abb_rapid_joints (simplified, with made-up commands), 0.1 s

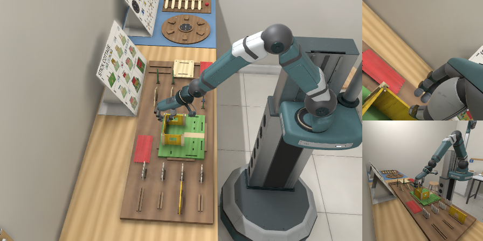R joints 95 34 108 -5 -4, 23 -600 140, -5 -10 -99, -3 -99 11, 16, tips 15 32 124, 22 62 126, 4 62 125. Torso joints 629. Base. Camera 974 -481 1258, -65 -3 -76, -6 100 1
MoveAbsJ [94.8,33.8,108.4,-5.4,-3.5], v10, fine, tool0;
g_MoveTo 15.5;
Set_thumb [15.0,31.6,123.9];
Set_index [21.5,62.3,125.5];
Set_middle [4.4,62.0,125.3];
Set_torso [629.0];
Set_base [0.0,0.0,0.0];

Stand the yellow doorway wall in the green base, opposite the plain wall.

MoveAbsJ [94.8,33.4,108.8,-5.3,-3.6], v40, fine, tool0;
Set_thumb [15.0,31.9,123.9];
Set_index [21.5,62.7,125.6];
Set_middle [4.4,62.1,125.2];
Set_base [-0.2,0.0,0.0];
